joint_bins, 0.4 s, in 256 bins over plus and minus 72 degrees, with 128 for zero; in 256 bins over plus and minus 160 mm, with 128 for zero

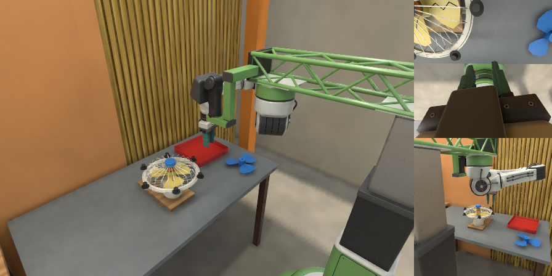R joints 55 99 -90 132 -83 85 -116, 621 47 298, 0 0 -100, 21 -98 0, 33. Torso joints 451. Base. Camera -92 765 873, 62 -62 -48, -71 -71 -1

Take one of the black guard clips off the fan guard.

101 120 114 129 113 123 132 90 128 128 128 128
